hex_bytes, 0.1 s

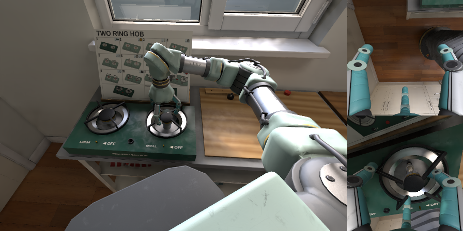R -44 467 427, -1 100 1, 66 1 -75, 106, tips 0 -73 146, 44 33 147, -44 33 148. L -501 275 118, 0 100 0, 90 0 43, 142, tips 0 82 147, 71 -41 147, -71 -41 147. Base. Head -25 49. Camera 562, 0 75 66, 100 0 0

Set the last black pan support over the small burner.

80080080080080080013E8007BD7F888182C7F57968457F5800800800800800800000800800800800800800800800800800800800800800
